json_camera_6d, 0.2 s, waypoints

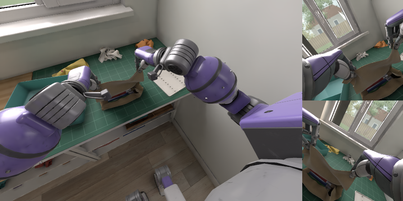R -50 -129 479, -30 31 90, -55 -83 10, 0, tips 12 44 125, 17 53 126, 6 45 63, -11 43 55. L -203 -56 431, -2 18 98, 36 92 -16, 0, tips 15 -42 125, 25 -46 124, 7 -48 126, -10 -43 56. Base. Head -23 56. Camera 499, 0 -56 -83
{"right": {"position": [-0.050, -0.129, 0.479], "rotation": [-0.777, 0.465, -0.424, -0.551, -0.828, 0.102], "gripper": 0.000, "thumb": [0.012, 0.044, 0.125], "index": [0.017, 0.053, 0.126], "middle": [0.006, 0.045, 0.063], "ring": [-0.011, 0.043, 0.055]}, "left": {"position": [-0.203, -0.056, 0.431], "rotation": [0.935, -0.347, 0.079, 0.355, 0.921, -0.161], "gripper": 0.000, "thumb": [0.015, -0.042, 0.125], "index": [0.025, -0.046, 0.124], "middle": [0.007, -0.048, 0.126], "ring": [-0.010, -0.043, 0.056]}, "base": [0.000, 0.000, 0.000], "head": [-0.409, 0.983]}

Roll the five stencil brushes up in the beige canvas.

{"right": {"position": [-0.052, -0.130, 0.483], "rotation": [-0.778, 0.462, -0.425, -0.555, -0.823, 0.121], "gripper": 0.001, "thumb": [0.020, 0.082, 0.106], "index": [0.024, 0.018, 0.106], "middle": [0.006, 0.045, 0.063], "ring": [-0.011, 0.043, 0.055]}, "left": {"position": [-0.205, -0.058, 0.435], "rotation": [0.935, -0.347, 0.078, 0.355, 0.920, -0.164], "gripper": 0.000, "thumb": [0.020, -0.077, 0.106], "index": [0.017, -0.031, 0.116], "middle": [0.004, -0.031, 0.115], "ring": [-0.010, -0.042, 0.057]}, "base": [-0.003, 0.000, 0.000], "head": [-0.409, 0.983]}
